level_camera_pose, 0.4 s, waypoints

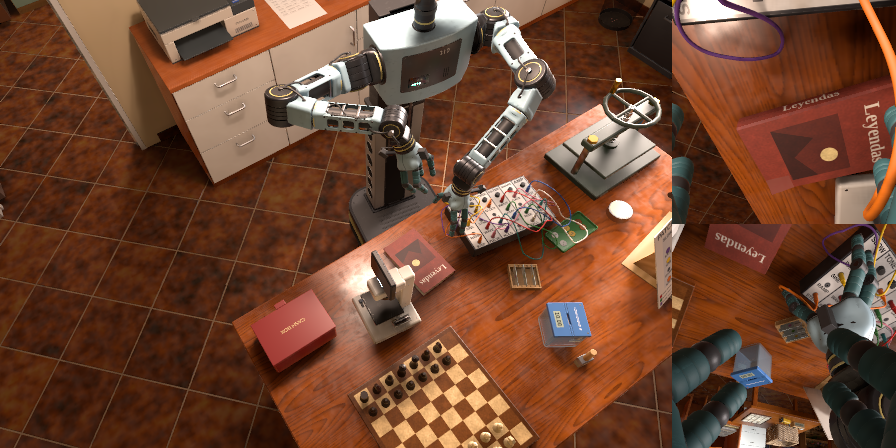R 175 1119 824, 40 90 -19, 42 0 91, 48, tips 19 -32 131, 19 32 131, -19 32 131, -19 -32 131. L 281 1344 848, -14 99 -5, 29 0 -96, 112, tips 19 66 131, 19 -66 131, -19 -66 131, -19 66 131. Base. Camera 2265, -5 85 52, 100 6 0
R544780456540590481542500591048t500500500i500500500m500500500r500500500 L570836462486599495529500404112t500500500i500500500m500500500r500500500 B500500500

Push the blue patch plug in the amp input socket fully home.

Rt500499500 L572826462486599496529500404112r500499500
